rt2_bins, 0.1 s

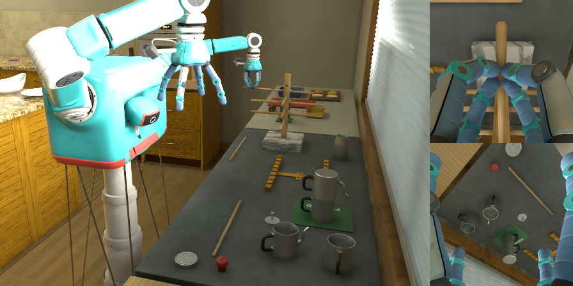R 408 -348 463, 0 0 -100, 0 100 0, 126, tips 0 -73 123, 72 0 123, 0 72 123, -72 0 123. L 345 714 284, 0 -2 -100, -70 71 -1, 7, tips 0 9 121, 11 0 122, 0 -11 122, -11 0 122. Base. Camera 701 -1178 664, -26 91 -33, 96 28 0

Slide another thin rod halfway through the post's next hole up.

0 128 128 128 128 128 128 0 128 128 128 128 128 128 128 128 128 128 128 128 137 128 128 128 128 128 255 128 128 128 129 128 129 128 127 129 128 128 128 128 128 128
